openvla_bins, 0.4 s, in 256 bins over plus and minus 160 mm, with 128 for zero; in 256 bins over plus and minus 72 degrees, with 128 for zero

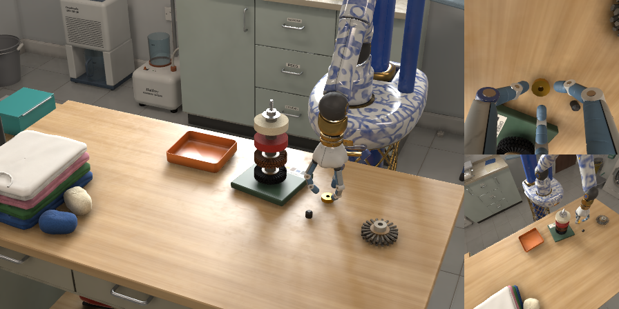R 258 94 1901, 2 85 52, -60 43 -68, 47, tips 0 -32 146, 27 15 145, -27 16 146. Base. Camera 1105, -2 -86 -52

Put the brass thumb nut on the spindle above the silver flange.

128 139 135 128 128 128 64 128 132 129 125 126 129 131 126 129 128 128 128
